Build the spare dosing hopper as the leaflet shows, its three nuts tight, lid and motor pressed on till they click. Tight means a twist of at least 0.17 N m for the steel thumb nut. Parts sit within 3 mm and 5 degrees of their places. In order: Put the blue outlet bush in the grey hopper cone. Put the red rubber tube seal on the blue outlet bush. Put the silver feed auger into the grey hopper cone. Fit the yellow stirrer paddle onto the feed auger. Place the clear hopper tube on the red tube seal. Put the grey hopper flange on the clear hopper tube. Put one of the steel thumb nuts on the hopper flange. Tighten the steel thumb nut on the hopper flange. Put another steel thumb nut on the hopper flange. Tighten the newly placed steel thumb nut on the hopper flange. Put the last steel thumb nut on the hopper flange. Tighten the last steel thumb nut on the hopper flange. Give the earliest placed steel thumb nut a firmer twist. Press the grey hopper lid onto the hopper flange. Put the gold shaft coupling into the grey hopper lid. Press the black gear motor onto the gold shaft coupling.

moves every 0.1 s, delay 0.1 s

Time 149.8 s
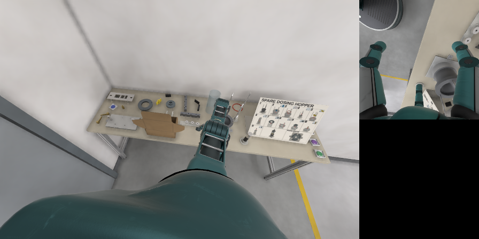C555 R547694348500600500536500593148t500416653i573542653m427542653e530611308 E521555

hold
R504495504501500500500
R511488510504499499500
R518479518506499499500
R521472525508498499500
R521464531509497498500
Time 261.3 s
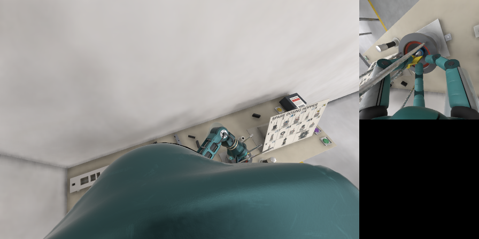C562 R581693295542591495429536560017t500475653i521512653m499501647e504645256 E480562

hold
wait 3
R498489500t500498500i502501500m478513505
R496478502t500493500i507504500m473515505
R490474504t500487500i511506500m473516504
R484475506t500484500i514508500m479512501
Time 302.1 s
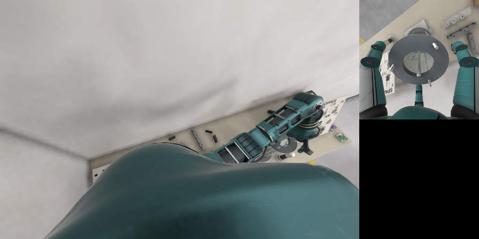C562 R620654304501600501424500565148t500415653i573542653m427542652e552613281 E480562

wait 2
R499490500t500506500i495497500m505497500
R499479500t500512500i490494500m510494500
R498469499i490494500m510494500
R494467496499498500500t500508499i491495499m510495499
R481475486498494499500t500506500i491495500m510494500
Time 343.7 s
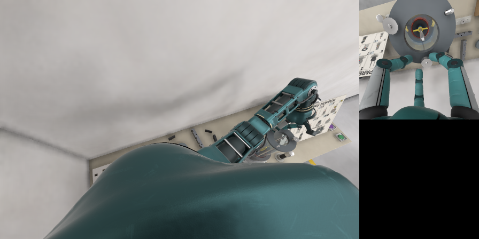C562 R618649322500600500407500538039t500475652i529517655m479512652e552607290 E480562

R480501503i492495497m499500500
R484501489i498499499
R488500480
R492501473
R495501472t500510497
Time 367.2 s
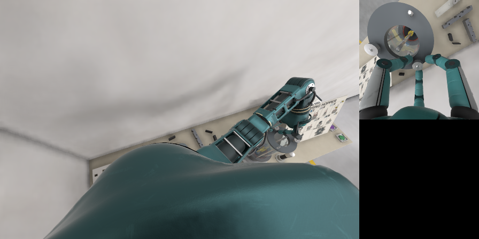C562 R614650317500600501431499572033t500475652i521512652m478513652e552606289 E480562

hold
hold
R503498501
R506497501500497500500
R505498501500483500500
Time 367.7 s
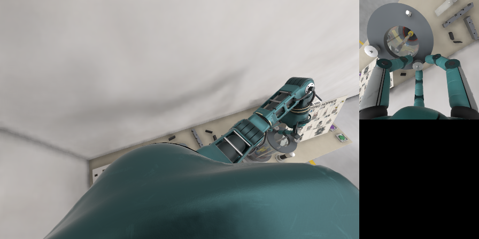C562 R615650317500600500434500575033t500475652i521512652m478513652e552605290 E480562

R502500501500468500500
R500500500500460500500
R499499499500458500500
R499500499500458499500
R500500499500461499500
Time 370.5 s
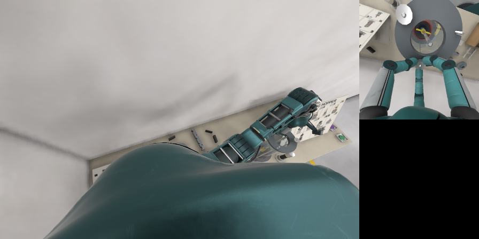C562 R616650317500600500400500493017t500487650i515509651m483510652e548617281 E480562

R499499500500529500500
R499499500500536500500
R499499500500534499500
R498499501500521500500t500524485i464480471
R497499502500508500500
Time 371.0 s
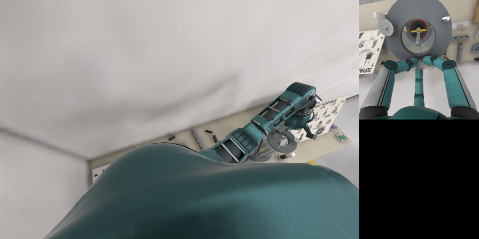C562 R616650317500600500407500536016t500489650i516509652m483510652e549612285 E480562

hold
hold
R498500503500523500500t500521486i465481471m538478469
R498499503500542500500
R498499504500533499500
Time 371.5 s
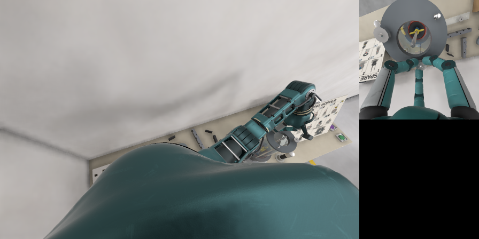C562 R616650317500600500415500552016t500489650i515509651m482510652e550609287 E480562

R499499504500514499500i465481471
Rt500517489i464481471m539478468
Rt500515490i464481470m539478467
R498500502500500500500t500514491i464482470m539479468
Ri463482470m538479468
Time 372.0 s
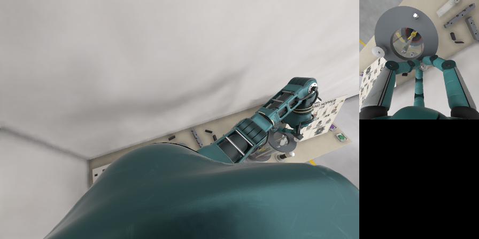C562 R616650316501600500434501575014t500493648i516509651m482510652e553604290 E480562

Ri463482470m539479468
R498500503i463482470m539479468
R499500500500500500500t500514492i463483470m539480468
Rt499513492i463483470m539480468
Ri462483470m540480468
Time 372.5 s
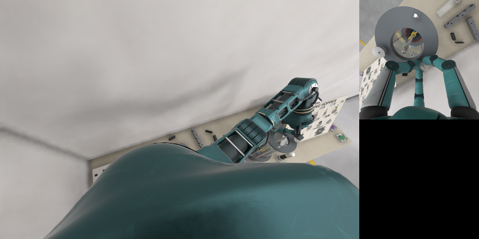C562 R617650315501600500434501575014t500494648i515509651m482510652e553605289 E480562

Ri462484470m540480468
R499500500t499512493i462484470m540480468
Rt499512493i462484469m540480467
Ri462484469m540480467
Ri462484469m540481467
Rt499511494i461484469m540481467
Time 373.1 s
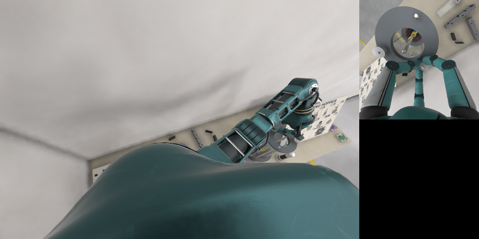C562 R617650315501600500434501575014t500493648i515509651m482510652e553605289 E480562

Rt500506497i476490486m526488485
Rt500501499i497499499m503499499
Rt500499500i501500500m499500500
R500500500t500499500i501501500
Rt500498500m500500499
R500500500t500498500i501501500m499500500
Rt500489502i505503500m496502500
Rt500488503i506504500m496503500
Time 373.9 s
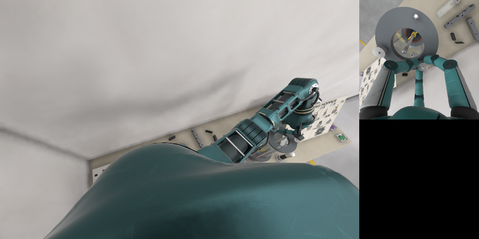C562 R617650315501600500434501575021t500490649i518511652m479512653e553604289 E480562

Rt500489502
Rt500494501i501500500m500500499
Rt500496501m503498500
hold
Rm502499500
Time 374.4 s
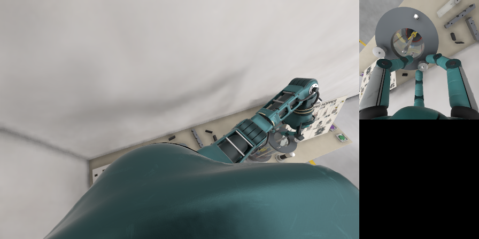C562 R617650315501600500434501575035t500476652i523513652m477513652e553604289 E480562

hold
hold
R495501508
R492501515500497501500
R493501513500483501500
R497501505500467500500
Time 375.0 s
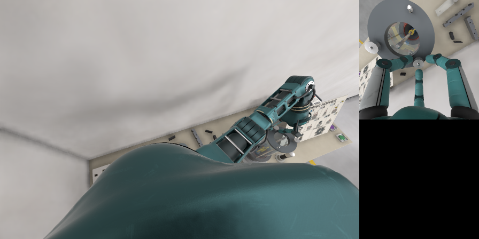C562 R615650319500600500431500572034t500475652i522513652m478513652e552604291 E480562

R499501500500459500500
R500499498501458500500
R500499499501458500500
R500500499500461500500
R500500500500476500500
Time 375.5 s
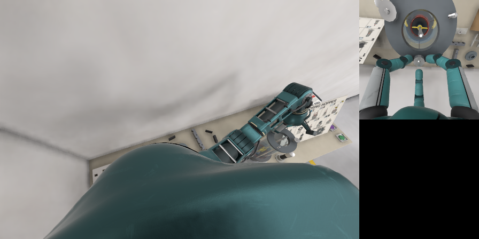C562 R615650320500600500400500507034t500475652i522513652m478513652e548615284 E480562

R501500500500491500500
R500500500
hold
Rt500503500i498499500m502499500
Rt500505500i496498500m504498500
Rt500505500
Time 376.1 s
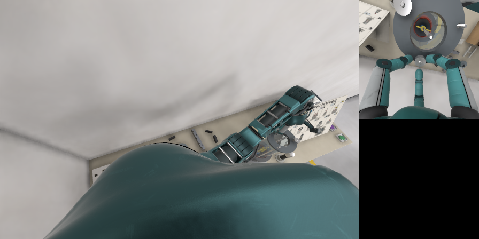C562 R615650319500600500400500492033t500475652i522513652m478512652e547617282 E480562

Rt500505500i501500500m504498500
Rt500501500m504498500
Rt500499500m504498500
Rm504498500
Rm504497500
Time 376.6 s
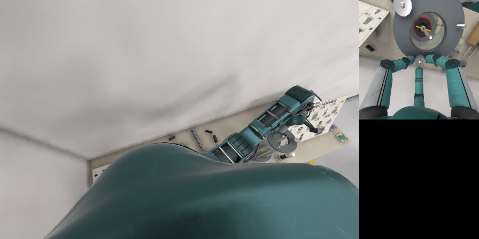C562 R615650319500600500400500492026t500479653i522513652m484509652e547617282 E480562

Rm504497500
Rm505497500
Rm505497500
Rm505497500
Rt500506498i494496498m507496496
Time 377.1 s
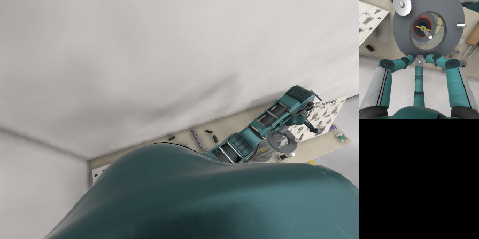C562 R615650319500600500400500492022t500479653i522513652m490506653e547617282 E480562

Rt500514494i484491492m516491489
Rt500515493i482489491m517490487
Rt500516492i479488489m520488485
Rt500518490i475486485m522487482
Rt500521488i472484482m525486479
Rt500523487i469482479m527484476
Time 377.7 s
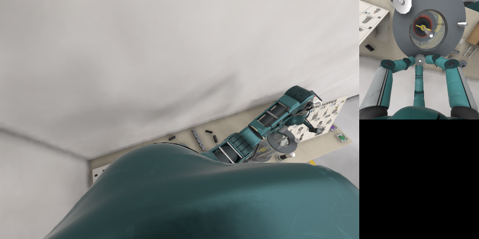C562 R615651319500600500400500492015t500483651i520511651m494503651e547617282 E480562

Rt500525485i465480475m530483473
Rt500526484i464479473m530483472
R501499497500503499500i464479472
R501499497500515499500
R501498496500528500500
R503498494499535500500i466481474m525487477
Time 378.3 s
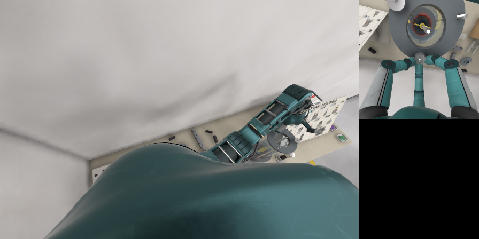C562 R614651321500600501400500505002t500489649i513507648m501499646e547616282 E480562

R505496489499535499500t500521486i477487482m523487477
R503497488500523499500t500521487
R502497487499510500500t500496505i506504507m489506508
R501498487i506504507
Rt500497504i505503506
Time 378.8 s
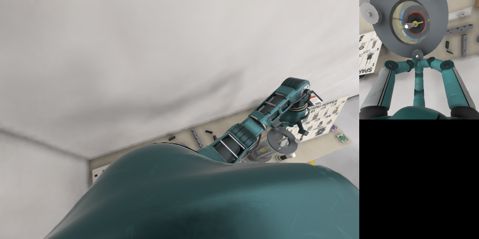C562 R614650321501600501409500542000t500490650i511506650m502499647e549611287 E480562

Rt500501502i498499502m491505505
Rt500503501i496498500
Rt500504501i495497500
R502502486499505501500t500505500i494497499
R501503487499524501500i494497499
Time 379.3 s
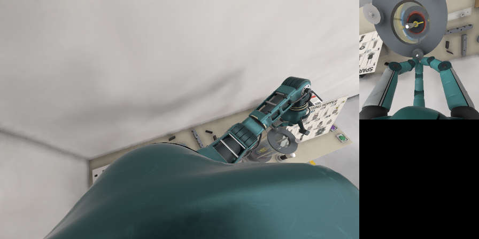C562 R615649321501600501410500543000t500492653i511506653m496503651e549610287 E480562

R500503487499541501500i494497499
R498503486498532501500t500511493i484491490m515492491
R496503486498514501500t500521486i471484477m529483478
R494502487t500528478i463478463m538478464
Ri466480466m537479465
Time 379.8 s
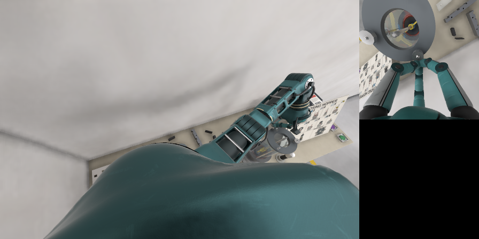C562 R615650321502600501433500574000t500498651i505503652m492504652e551602290 E480562

R497497495500500500500
hold
hold
hold
Ri467481467
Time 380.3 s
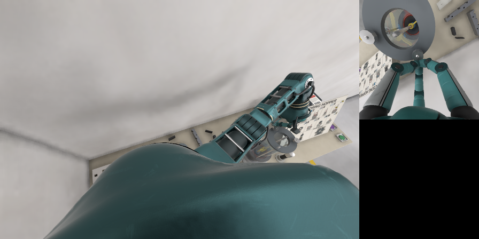C562 R616649322503600502433500574000t500497651i505503651m493504652e552602292 E480562

R499499499500500500500
Ri467481467m535480466
Rt500527479i468481467
Rm534480466
Rt500526478i469482467m533481466
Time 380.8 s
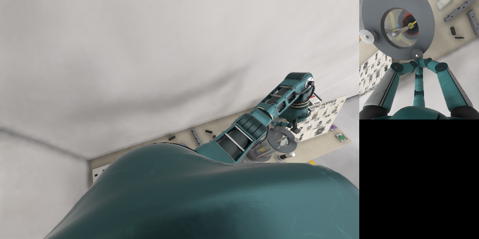C562 R616649323502600503433500574000t500497651i505503651m493504652e553601292 E480562

R500500500
Rt500525478i470483468m532482467
Rt500525479
Ri471483469m530483468
Rt500523481i472484471m528484470
Rt500509490i485492485m515491484
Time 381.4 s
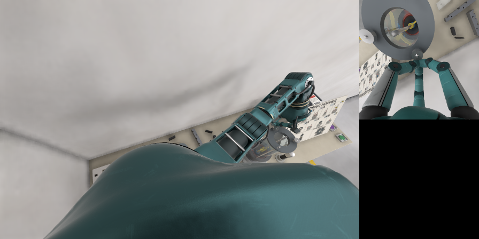C562 R616649323502600502433500574000t500496649i506503650m494504650e553601293 E480562

Rt500486500i508505500m492504500
Rt500474503i521512505m479512505
Rt500475505i521512506m479512506
Rt500482505i514508504m486508504
Rt500495502i504502501m496502501
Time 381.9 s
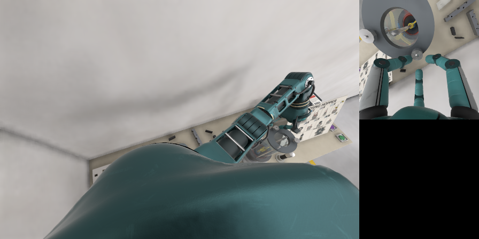C562 R616649323502600502433500574040t500471651i524514653m476514653e553601293 E480562

Rt500501501m501500500
Rt500504500i498499500
Rm502499500
Rt500503499m502499499
Rt500502500i499499499
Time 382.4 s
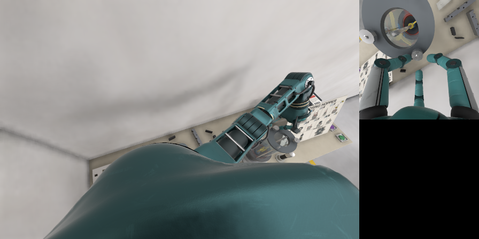C562 R616649323502600502433500574040t500472652i524514653m476514653e553601293 E480562

hold
R499501496i499499500m501499500
R496503486497501503500
R493505478496502505500
R494504479497501504500t500502500i499499500m501499500
R497503485499496501500t500501500
